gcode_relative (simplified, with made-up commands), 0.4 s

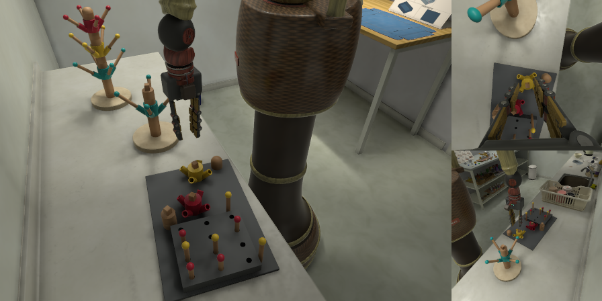R 393 286 168, 0 -1 -100, -93 -36 0, 35. Base. Camera 385 1003 697, -11 -75 -65, -99 15 -1

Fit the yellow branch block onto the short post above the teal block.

G91 G1 X-12.7 Y23.2 Z-45.7 A-0.1 B-0.2 C2.7 S35.3
